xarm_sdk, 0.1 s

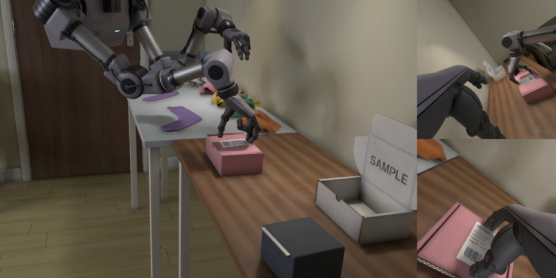R 646 -152 91, -16 -11 -98, 81 55 -20, 80, tips 16 0 125, 25 94 125, 5 96 124, -11 40 66, -27 38 59. L 538 141 274, 30 -27 -91, -68 61 -41, 96, tips 15 12 123, 26 -105 124, 5 -107 125, -11 -40 66, -27 -37 59. Base. Camera 1053 -1344 508, -36 87 -32, 92 39 3
right.set_servo_cartesian([646.4, -151.7, 90.8, -168.6, 0.2, 124.2])
right.set_gripper_position(706)
right.move_thumb(15.5, 0.4, 124.5)
right.move_index(24.8, 93.7, 125.4)
right.move_middle(5.0, 96.4, 124.4)
right.move_ring(-11.3, 39.9, 66.1)
right.move_little(-27.1, 37.9, 59.4)
left.set_servo_cartesian([538.1, 141.3, 274.1, -156.0, 0.0, -132.2])
left.set_gripper_position(850)
left.move_thumb(14.8, 12.1, 122.7)
left.move_index(25.9, -105.4, 124.1)
left.move_middle(5.0, -106.7, 125.4)
left.move_ring(-11.3, -39.7, 65.8)
left.move_little(-27.0, -37.5, 59.4)
base.move(0.0, 0.0, 0.0)

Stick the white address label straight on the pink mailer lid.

right.set_servo_cartesian([641.3, -154.4, 82.8, -169.1, -0.3, 124.2])
right.set_gripper_position(731)
right.move_thumb(14.6, 1.3, 124.5)
right.move_index(25.4, 100.3, 124.6)
right.move_middle(5.0, 96.5, 125.1)
right.move_ring(-11.3, 39.9, 66.2)
right.move_little(-27.5, 38.2, 58.8)
left.set_servo_cartesian([537.8, 141.6, 274.2, -156.0, 0.0, -132.2])
left.move_thumb(14.7, 12.1, 122.7)
left.move_index(26.0, -105.4, 124.0)
left.move_middle(5.0, -107.1, 126.0)
left.move_ring(-11.5, -40.2, 65.1)
left.move_little(-27.4, -37.9, 58.6)
base.move(0.1, -0.1, 0.0)
